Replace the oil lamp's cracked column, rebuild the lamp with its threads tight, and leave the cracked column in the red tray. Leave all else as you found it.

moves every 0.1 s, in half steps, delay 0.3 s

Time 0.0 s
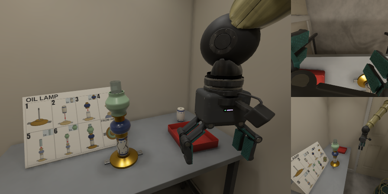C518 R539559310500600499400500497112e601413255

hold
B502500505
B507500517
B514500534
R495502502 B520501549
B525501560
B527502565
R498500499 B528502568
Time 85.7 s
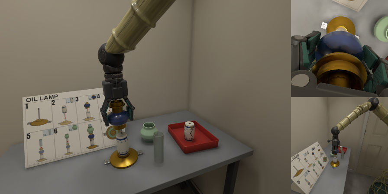C518 R475563367500600500591500541080e559438312

R500498497
hold
hold
hold
R500498500
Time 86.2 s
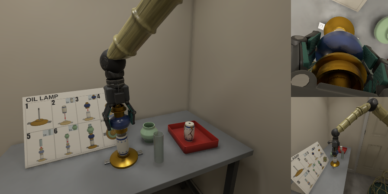C518 R475567368500600500591500541080e558440313

R501504501
R501508501
R500510500
R500508500
R500508500
R500512500500500500500
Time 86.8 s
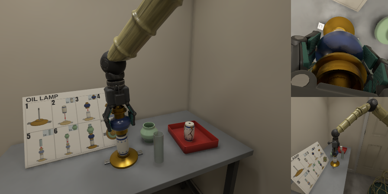C518 R475568368500600500591500541080e558440313

R500514500
R501508501
R500498500
hold
hold
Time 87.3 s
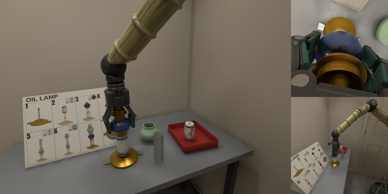C518 R475570368500600500591500541080e558442314

hold
hold
hold
R501498501500546500500
R501498501500590500500
R501498501500608500500
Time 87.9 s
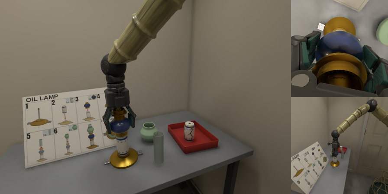C518 R475570368500600500591500541080e558442314

R501498501500610500500
R501498501500610500500
R501498501500610500500e440486451
R501500501500610500500
R501500501500608500500
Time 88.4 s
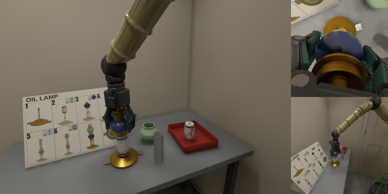C518 R475570368500600500591500460080e548438306

R500500503499610499500
R500500503499608499500
R500500503499602499500
R500500503499594499500e463508472
R500500503499590499500e484506491
